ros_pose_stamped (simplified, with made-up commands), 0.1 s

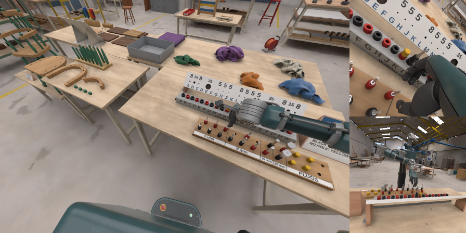R 532 -184 113, 0 0 -100, 97 -23 0, 38, tips 15 20 124, 24 73 125, 7 73 125, -10 40 66, -21 39 60. Base. Camera 126 12 611, 60 13 -79, 22 -98 0
pose: {position: {x: 0.5322, y: -0.1837, z: 0.1126}, orientation: {x: 0.785, y: 0.619, z: 0.001, w: 0.002}}
gripper: {position: 0.0377}
thumb: {thumb_x: 0.0148, thumb_y: 0.0205, thumb_z: 0.1243}
index: {index_x: 0.0238, index_y: 0.0731, index_z: 0.1252}
middle: {middle_x: 0.0065, middle_y: 0.0731, middle_z: 0.1254}
ring: {ring_x: -0.0098, ring_y: 0.0399, ring_z: 0.0658}
little: {little_x: -0.0214, little_y: 0.0388, little_z: 0.0595}
base: {forward: 0.0000, left: 0.0000, turn_left: 0.000}

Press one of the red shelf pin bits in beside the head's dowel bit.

pose: {position: {x: 0.5335, y: -0.1845, z: 0.0941}, orientation: {x: 0.786, y: 0.619, z: 0.000, w: 0.002}}
gripper: {position: 0.0291}
thumb: {thumb_x: 0.0148, thumb_y: 0.0255, thumb_z: 0.1243}
index: {index_x: 0.0238, index_y: 0.0691, index_z: 0.1252}
middle: {middle_x: 0.0065, middle_y: 0.0681, middle_z: 0.1254}
ring: {ring_x: -0.0098, ring_y: 0.0398, ring_z: 0.0658}
little: {little_x: -0.0209, little_y: 0.0388, little_z: 0.0593}
base: {forward: 0.0001, left: 0.0000, turn_left: 0.000}
